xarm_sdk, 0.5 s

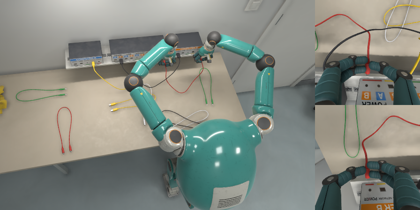R 586 -86 183, 13 0 -99, 1 100 0, 3, tips 0 -11 130, 12 7 131, -12 10 131. L 585 143 186, 8 0 -100, 1 100 0, 2, tips 0 11 130, 12 -7 131, -12 -9 131. Base. Camera -224 472 1347, 42 -18 -89, -20 -97 10
right.set_servo_cartesian([586.2, -86.3, 183.3, 179.7, 7.3, 179.6])
right.set_gripper_position(17)
right.move_thumb(0.0, -11.3, 129.9)
right.move_index(11.5, 6.8, 130.6)
right.move_middle(-11.5, 9.9, 131.0)
left.set_servo_cartesian([584.7, 142.8, 185.6, -179.9, 4.9, 179.6])
left.set_gripper_position(16)
left.move_thumb(0.0, 11.1, 130.1)
left.move_index(11.5, -7.3, 130.6)
left.move_middle(-11.5, -9.5, 131.0)
base.move(0.0, 0.0, 0.0)

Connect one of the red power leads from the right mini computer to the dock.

right.set_servo_cartesian([609.0, -83.8, 189.5, 180.2, 5.3, 181.0])
right.set_gripper_position(0)
right.move_thumb(0.0, 12.6, 109.0)
right.move_index(11.5, -12.9, 115.9)
right.move_middle(-11.5, -12.4, 115.5)
left.set_servo_cartesian([608.3, 142.2, 190.4, -179.8, 2.5, 178.6])
left.set_gripper_position(0)
left.move_thumb(0.0, -13.4, 108.7)
left.move_index(11.5, 12.1, 115.8)
left.move_middle(-11.5, 13.2, 115.4)
